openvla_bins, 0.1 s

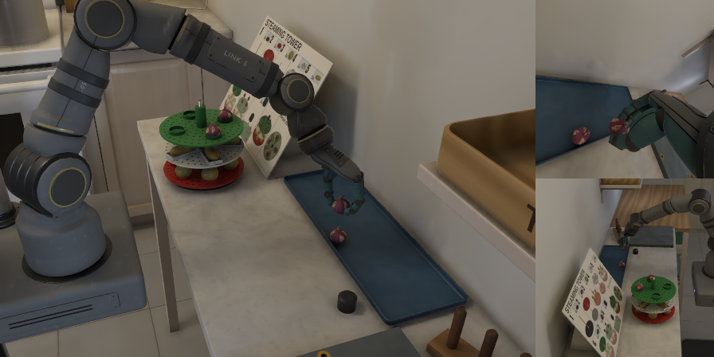R 133 45 931, -1 85 52, 83 30 -48, 24, tips 12 20 105, 18 57 105, 3 56 105. Base. Camera 639, 1 -85 -53

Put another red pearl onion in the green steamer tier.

117 116 138 127 125 126 31 128 128 128 128 128 128 128 128 128 128 128 128
